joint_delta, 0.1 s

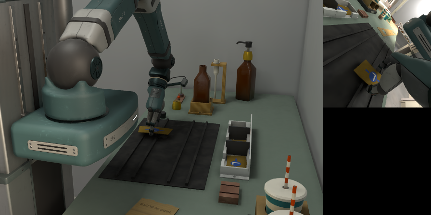R joints -86 56 87 74 170, 99 430 29, -10 -1 -99, 6 -100 0, 32, tips 15 13 124, 15 77 125, 7 43 69. Torso joints 647. Base. Camera 474 -734 526, -27 91 -33, 96 29 0

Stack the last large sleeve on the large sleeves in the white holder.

R507449526513419485t500504500i500496500m500500500 B500500500
